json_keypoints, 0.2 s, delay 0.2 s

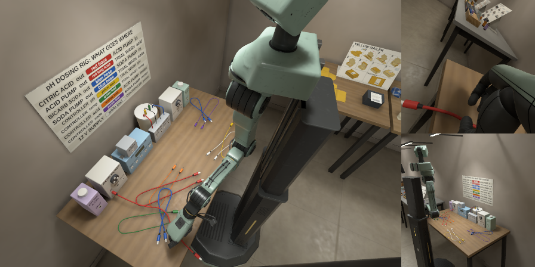R 217 330 903, 1 4 -100, 53 84 4, 12, tips 22 34 129, 23 78 130, 8 53 89, -13 48 80. Base. Camera 97 542 1976, 15 -61 -78, -96 -27 3
{"arm": {"points": [216.4, 325.0, 1023.1, 208.5, 316.5, 902.6, 225.6, 343.4, 903.8], "thumb": [22.2, 34.4, 128.7], "index": [23.2, 78.2, 130.4], "middle": [8.1, 52.6, 89.5], "ring": [-13.5, 48.2, 79.9]}, "base": [0.0, 0.0, 0.000]}

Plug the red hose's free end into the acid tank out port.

{"arm": {"points": [214.0, 323.0, 1012.0, 204.9, 317.1, 891.5, 221.6, 344.5, 893.1], "thumb": [21.8, 34.4, 129.1], "index": [23.2, 77.9, 130.2], "middle": [8.0, 52.9, 89.7], "ring": [-13.5, 48.1, 79.3]}}
